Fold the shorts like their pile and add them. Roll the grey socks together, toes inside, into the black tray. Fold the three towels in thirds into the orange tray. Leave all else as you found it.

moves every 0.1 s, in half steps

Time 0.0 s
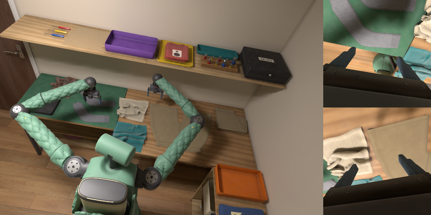C546 R534836600500600500599500490110e614795502 L405832561500600500599500490110e304795487

R502498498 L502496498
R502492498 L502492498
R501482496e490492510 L500482498e506486509
R501466496e492476509 L501468496e506470509
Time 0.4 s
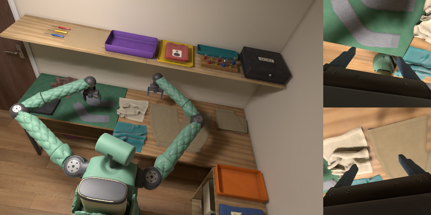C546 R534833600500600500599500490110e614794502 L405829561500600500599500490110e304794487

R501454496e490464508 L503454496e506460511
R503446496e488460510 L503444496e508456512
R502444498e488460510 L502442498e508456512
R502450498e488464510 L502450498e508458512
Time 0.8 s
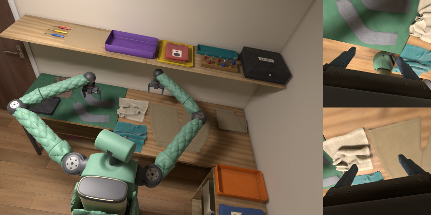C546 R534822600500600500599500490110e614784502 L405818561500600500599500490110e304784487

R500458498e490468510 L500458498e506462511
R500458498e490468510 L500458498e506462509
R500458498e490468510 L503458496e506462511
R503456496e490464510 L503454496e508458512
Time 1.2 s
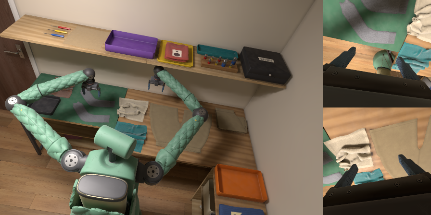C546 R534813600500600500599500490110e614775502 L405810561500600500599500490110e304775487

R503456496e490464508 L503454496e508458512
R502456498e490466510 L502456498e508460512
R502468498e490470510 L502468498e506464511
R502482498e492482511 L500480498e506476509
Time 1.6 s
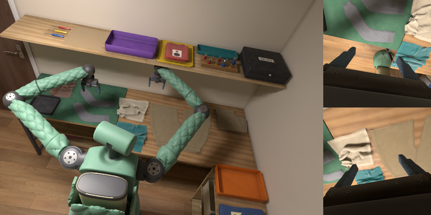C546 R534806600500600500599500490110e614766502 L405802561500600500599500490110e304766487

hold
hold
hold
R501494496
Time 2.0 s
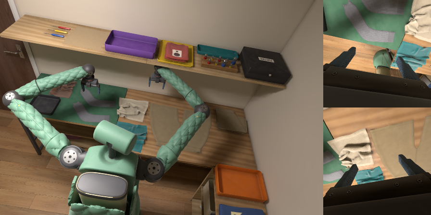C546 R534806600500600500599500490110e614765502 L405802561500600500599500490110e303765487

hold
L503496496 B500497500
B501491500
B502482501
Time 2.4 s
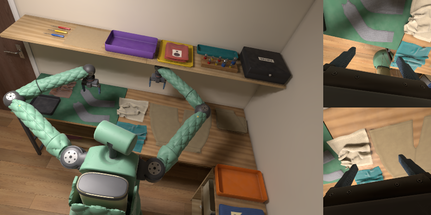C546 R536805600500600500599499490110e616765502 L407802561500600500599500490110e305765487

B502472501
B502462500
B503455500
B504449501
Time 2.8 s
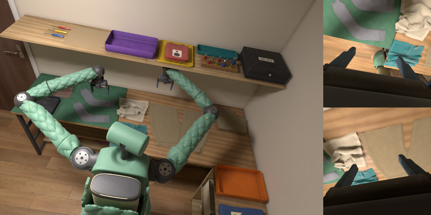C546 R554806599500600500599500490110e631766501 L425802560500600500599500490110e321764487

B505442501
B505439501
B505434501
B505434501
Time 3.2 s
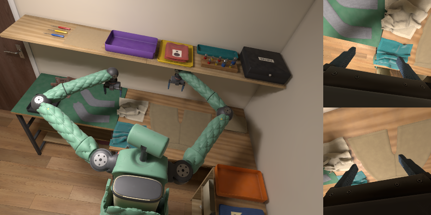C546 R580806599500600500600500490110e657765502 L451802559500600500600500490110e346765485

B505432500
B505434500
B504435501
B504440501
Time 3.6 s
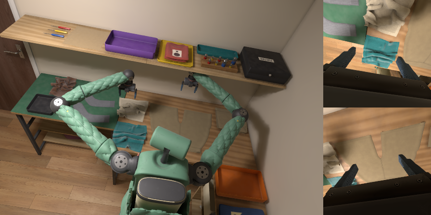C546 R608806598500600500600500491110e685765501 L479802558500600500600500491110e375765484

B504446500
B504452500
B503460501
B502468501
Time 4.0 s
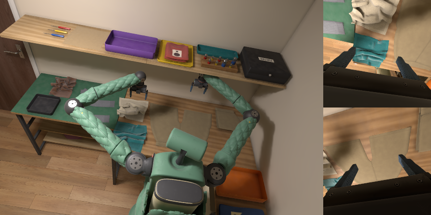C546 R626806598500600500600500491110e706765501 L497802558500600500600500491110e396765483

B502477500
B501486500
hold
hold
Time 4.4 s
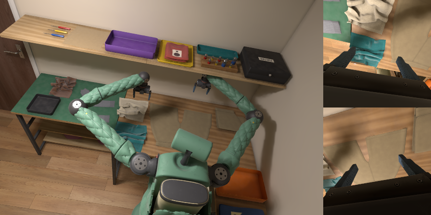C546 R632806598500600500600500491110e713765501 L504802558500600500600500491110e403765483

hold
hold
hold
hold
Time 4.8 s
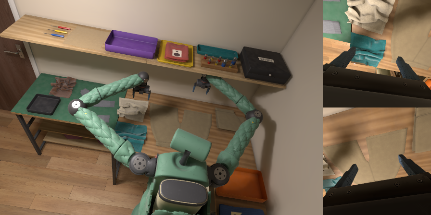C546 R632806598500600500600500491110e713765501 L503802558500600500600500491110e403765483

hold
hold
L506504491500500500460
L514514482500500500460
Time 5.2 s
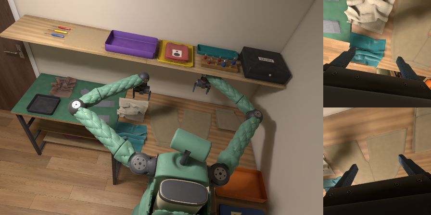C546 R632806598500600500600500491110e713765501 L504803557500600500600500491110e403765483

L526526470500500500460
R505498497 L539540456500500500460
L547552446500500500463
L552558441
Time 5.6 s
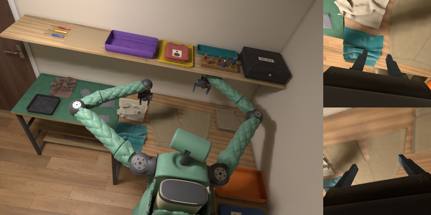C546 R632806598500600500600500491110e713765501 L512813547500600500600500491050e403767484

L552562439e514510523
L552562439e518506526
L555562437
L555562437
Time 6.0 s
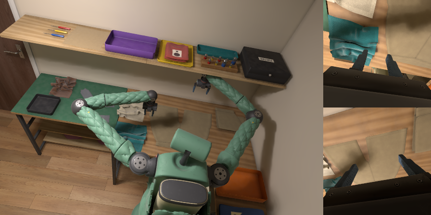C546 R632806598500600500600500491110e713765501 L523827534500600500600500491050e405769488

L553562437
L553562437500502500500
L552562439e536512545
L555562437
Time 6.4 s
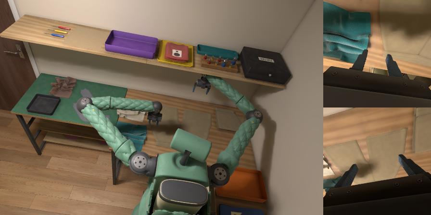C546 R632806598500600500600500491110e713765501 L533840523500600500599500490050e411772496

L552560439
L552562439
L547556444
L542546451
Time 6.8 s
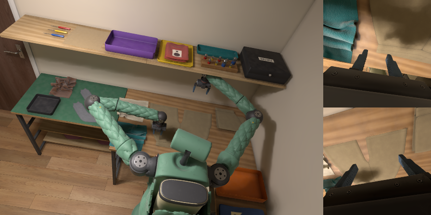C546 R632806598500600500600500491110e713766501 L545855509500600500600500490050e421776507

L529532463e535512533
L516518479e519508520
L508506489
hold
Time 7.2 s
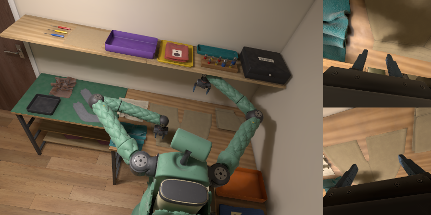C546 R632806598500600500600500491110e713765501 L548859505500600500599500490050e426777512

hold
hold
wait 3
L501496496
hold
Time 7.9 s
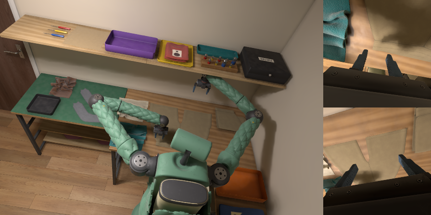C546 R632806598500600500600500491110e713765501 L548859505500600500599500490050e426778512

L500496498
hold
hold
R490502498500500500460
R480510500500500500460
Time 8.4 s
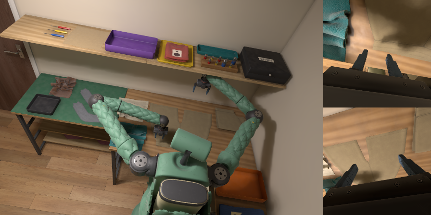C546 R632806598500600500600500491110e713765502 L548859505500600500599500490050e426777512

R460520505500500500460
R444530508500500500465 L502498498
R427540511
R419546511e439520543
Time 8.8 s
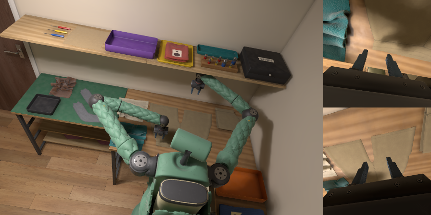C546 R620813600500600499600500491050e706769508 L549859505500600500599500490050e426777512

R417546509 L503498496
R419546509
R423546510 L503498496
R423548510e431526540 L504500499
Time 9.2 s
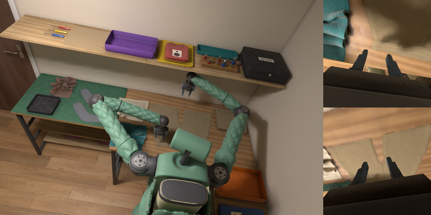C546 R602824603500600499600499491050e693772516 L549859505500600500599500490050e427778512

R425546510502502500500 L504502499
R424546512 L505500497
R427548511 L505500497
R429546511 L507500497
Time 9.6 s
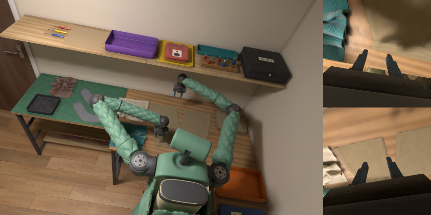C546 R585835606501600500599499490050e681777522 L549859505500600500599500490050e427778513

R427548511e425532529 L507500497
R427546511 L507500497
R431544509 L505502497
R433546510 L505502497
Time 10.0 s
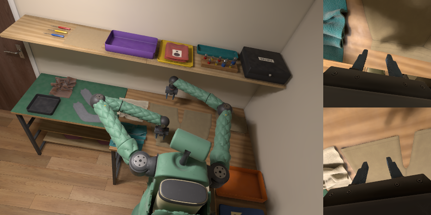C546 R569846609501600500599499490050e666783528 L550860505500600500599500490050e429778514

R433546512e421536520 L507502497
R431546511e417534517 L507504497
R426544513e407538517 L507508497
R422546514e404546513 L507514497
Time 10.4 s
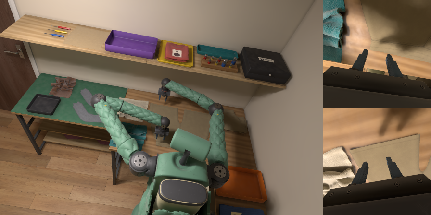C546 R556855612500600500599500490050e651788531 L551861505500600500599500490050e430779515

R422544512e402546510 L507522497e501512506
R431544511e405542507 L509528498e508520510
R448546508 L509534498e510530510
R464550506 L507538497e509530508
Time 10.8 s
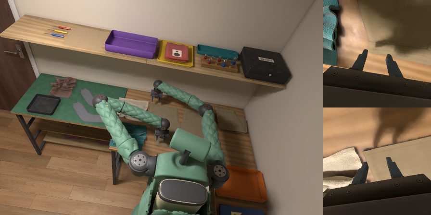C546 R538867615501600499599499490050e634796533 L552868505500600500599500490050e432783517

R486548501 L504540499
R498542500 L502538498
R501530496 L503528496
R501518496 L501518496
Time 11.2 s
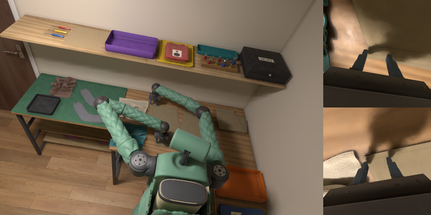C546 R536877616500600500599500490050e631802533 L553877505500600500599500490050e434788519

L500508498
R502500498
hold
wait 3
R503494496
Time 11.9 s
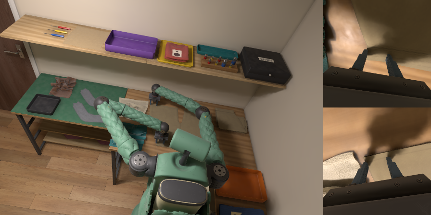C546 R536878616500600500600500490050e630803532 L552878505500600500599500490050e433789519

R505492495
hold
hold
hold
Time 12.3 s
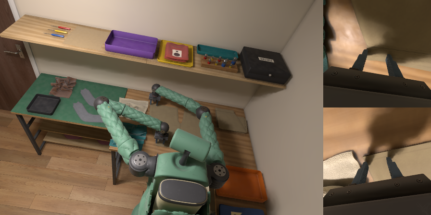C546 R536878615500600500600500490050e631802533 L552878505500600500599500490050e433789519

R500498498
R501500496 L502500498
R501504496e478508498 L502504498
R502506498e478514498 L503508496
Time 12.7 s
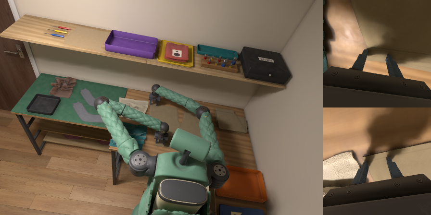C546 R536879615500600500600500490050e631802532 L552879505500600500599500490050e434789519

R502506498e478516498 L503510496
R503510496 L500510498
R502502498 L502504500
hold
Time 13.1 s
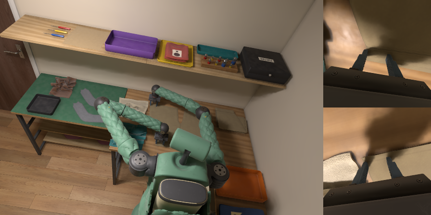C546 R536881615500600500600500490050e631803532 L553881504500600500599500490050e434790519

R502500498 L500502498
hold
hold
R502500498500500500492 L504502499500500502492
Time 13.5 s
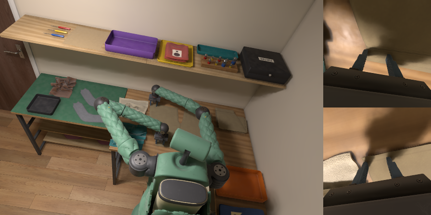C546 R536881615500600500600500490050e630803532 L552881504500600500599499490050e434790519

R507500497 L507502497
R513500496 L511502498502500500492
R517500497502500502492 L515502497
R515500497 L515502497500500502492
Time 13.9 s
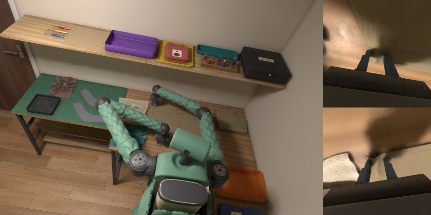C546 R538881615500600500600500490034e633803532 L555881504500600500599500490029e436791520

R511500498500500500492 L511502498
R507500497 L505502497500500500492
R502500498500500500492
L501502496500500500492
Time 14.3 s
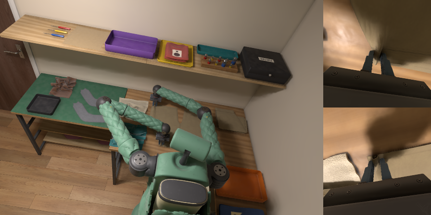C546 R539881615500600500600500490018e634803532 L556881504501600500600499490013e437791521

R502502498500500500492
L500502498500500502495
R502500498502500500495
L501502496500500500497
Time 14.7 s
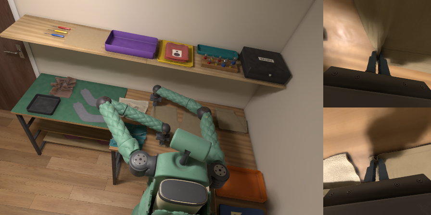C546 R539881615500600500600500490009e634803532 L556881504500600500600500490007e437791521

hold
hold
R502494498500500500496 L500498498
R502484498 L501492496500500502497
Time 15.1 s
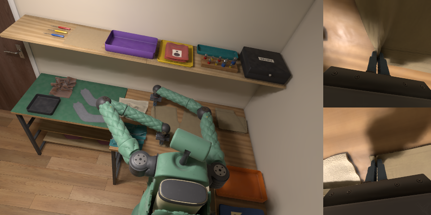C546 R539880615501600500600499490005e634803532 L555880504500600500600500490005e437791521

R505466497500500502497 L503482496
R509448498 L505472497
R513436496e500476500 L509466496
R515432495e500470502 L511462496
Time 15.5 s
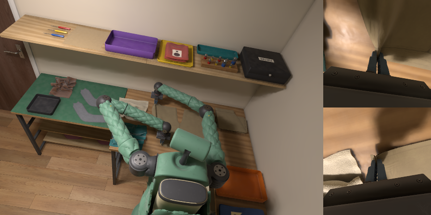C546 R541870615500600500600500490004e637798533 L556875504500600500600500490005e437788521

R519430495 L511462496e504478501
R523436496 L513464496
R529436495 L517466495
R536438494 L521468496
